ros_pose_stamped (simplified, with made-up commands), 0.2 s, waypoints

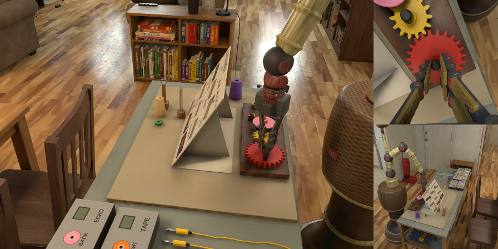R 462 21 92, 0 0 -100, -70 71 0, 16. Base. Camera 886 885 751, -16 -83 -53, -98 19 0
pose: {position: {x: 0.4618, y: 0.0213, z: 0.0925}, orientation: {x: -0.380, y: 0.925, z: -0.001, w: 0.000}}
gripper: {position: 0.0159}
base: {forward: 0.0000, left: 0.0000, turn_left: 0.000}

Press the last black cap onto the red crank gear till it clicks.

pose: {position: {x: 0.4620, y: 0.0209, z: 0.0910}, orientation: {x: -0.377, y: 0.926, z: -0.003, w: 0.002}}
gripper: {position: 0.0280}
base: {forward: 0.0006, left: 0.0001, turn_left: 0.000}
